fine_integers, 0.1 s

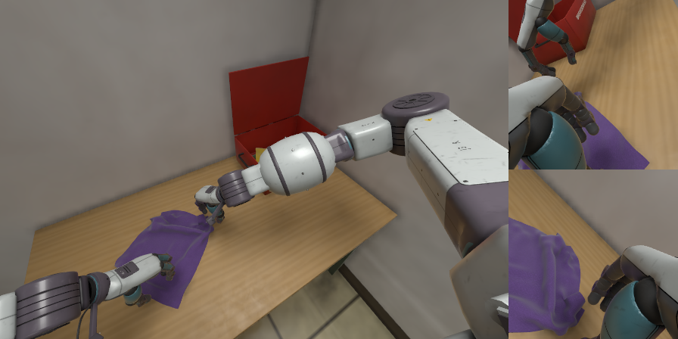R 530 50 922, 2 0 -100, 78 63 2, 48, tips 21 25 153, 30 93 154, 6 93 154. L 330 221 915, -1 0 -100, -71 70 1, 50, tips 22 -23 153, 30 -93 155, 6 -93 155. Base. Head -12 45. Camera 114 -17 1545, 69 -15 -71, -21 -98 0
53004,4990,92232,13464,28233,172,4808,2141,2463,15295,2963,9275,15435,591,9345,15413,33021,22125,91512,12117,-28929,-60,4951,2151,-2302,15325,3015,-9286,15454,554,-9300,15464,0,0,0,-2114,7860

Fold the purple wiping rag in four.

53914,5340,91733,13198,28306,470,4315,2141,3062,15295,2963,8975,15435,591,9245,15413,33118,22105,91212,10070,-29707,-65,4771,2152,-2398,15326,3016,-9248,15454,553,-9211,15464,3,0,2,-2124,7857
